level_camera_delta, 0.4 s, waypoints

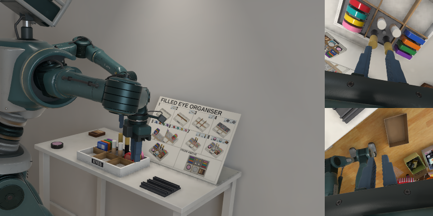R -60 445 1153, 0 100 0, 52 1 -86, 13. L -130 447 1523, -1 100 1, -92 -1 39, 27. Base. Camera 604, 2 23 97, 100 -7 0

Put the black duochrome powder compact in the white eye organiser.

R500500500 L367538544499500500546
